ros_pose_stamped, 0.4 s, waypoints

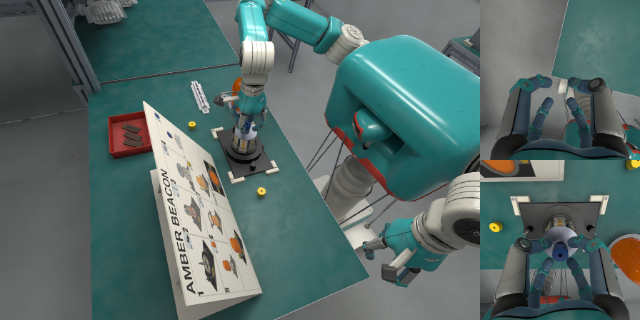R 463 -166 875, 0 -1 -100, -77 -63 0, 36, tips 0 -24 123, 25 0 123, 0 25 123, -24 0 123. L 400 289 931, -1 1 -100, 81 -58 -1, 36, tips 0 25 123, 25 0 123, 0 -25 123, -25 0 123. Camera 733 271 1398, -30 -51 -81, -90 42 7
right_pose: {position: {x: 0.4629, y: -0.1665, z: 0.8752}, orientation: {x: 0.904, y: -0.429, z: 0.003, w: 0.002}}
right_gripper: {position: 0.0356}
right_thumb: {thumb_x: 0.0000, thumb_y: -0.0245, thumb_z: 0.1229}
right_index: {index_x: 0.0248, index_y: 0.0000, index_z: 0.1231}
right_middle: {middle_x: 0.0000, middle_y: 0.0245, middle_z: 0.1228}
right_ring: {ring_x: -0.0242, ring_y: 0.0000, ring_z: 0.1227}
left_pose: {position: {x: 0.4002, y: 0.2887, z: 0.9314}, orientation: {x: -0.889, y: -0.458, z: 0.002, w: 0.004}}
left_gripper: {position: 0.0362}
left_thumb: {thumb_x: 0.0000, thumb_y: 0.0248, thumb_z: 0.1232}
left_index: {index_x: 0.0247, index_y: 0.0000, index_z: 0.1229}
left_middle: {middle_x: 0.0000, middle_y: -0.0248, middle_z: 0.1234}
left_ring: {ring_x: -0.0246, ring_y: 0.0000, ring_z: 0.1232}

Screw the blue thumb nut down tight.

right_pose: {position: {x: 0.4632, y: -0.1666, z: 0.8752}, orientation: {x: 1.000, y: 0.004, z: 0.002, w: 0.004}}
right_thumb: {thumb_x: 0.0000, thumb_y: -0.0239, thumb_z: 0.1228}
right_index: {index_x: 0.0244, index_y: 0.0000, index_z: 0.1234}
right_middle: {middle_x: 0.0000, middle_y: 0.0240, middle_z: 0.1227}
right_ring: {ring_x: -0.0243, ring_y: 0.0000, ring_z: 0.1226}
left_pose: {position: {x: 0.4003, y: 0.2880, z: 0.9316}, orientation: {x: -0.889, y: -0.458, z: 0.002, w: 0.004}}
left_gripper: {position: 0.0359}
left_index: {index_x: 0.0249, index_y: 0.0000, index_z: 0.1229}
left_middle: {middle_x: 0.0000, middle_y: -0.0242, middle_z: 0.1225}
left_ring: {ring_x: -0.0239, ring_y: 0.0000, ring_z: 0.1224}
